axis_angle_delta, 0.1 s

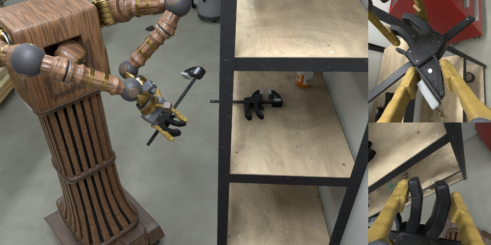R 564 150 1048, 36 51 -79, 10 -86 -51, 60. L 447 173 1035, 87 2 -50, -33 -74 -59, 31. Camera 1368 -436 1842, -62 48 -61, 64 77 -4

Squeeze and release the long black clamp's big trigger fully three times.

right position: 0.0 -0.8 -0.4; rotation: 0.98 0.18 -0.13 0.2; gripper: 5.2
left position: 0.0 -0.1 0.1; rotation: 0.79 0.01 -0.61 0.9; gripper: 0.0
